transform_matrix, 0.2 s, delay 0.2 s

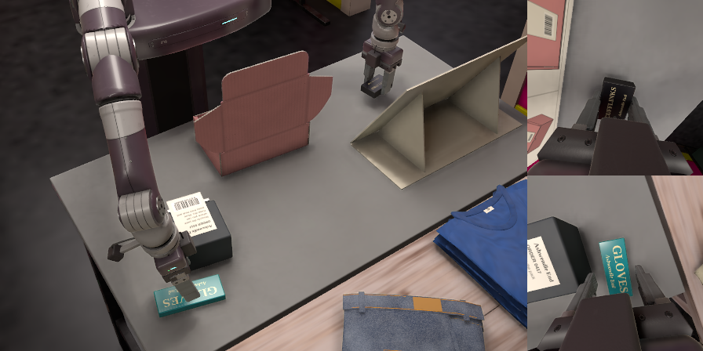R 582 -287 66, 6 23 -97, 97 -24 0, 70. L 286 438 52, -1 -1 -100, -98 -19 1, 49. Base. Camera 1246 -516 1029, -60 37 -71, 53 85 -1
right matrix: 0.237 0.970 0.058 0.582 0.941 -0.244 0.233 -0.287 0.240 -0.001 -0.971 0.066; gripper: 0.070
left matrix: 0.186 -0.982 -0.009 0.286 -0.982 -0.186 -0.008 0.438 0.006 0.010 -1.000 0.052; gripper: 0.049
base: 0.000 0.000 0.000

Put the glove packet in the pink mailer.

right matrix: 0.242 0.968 0.070 0.583 0.939 -0.251 0.236 -0.287 0.246 0.008 -0.969 0.020
left matrix: 0.186 -0.982 -0.008 0.286 -0.983 -0.186 -0.007 0.438 0.006 0.009 -1.000 0.052; gripper: 0.047
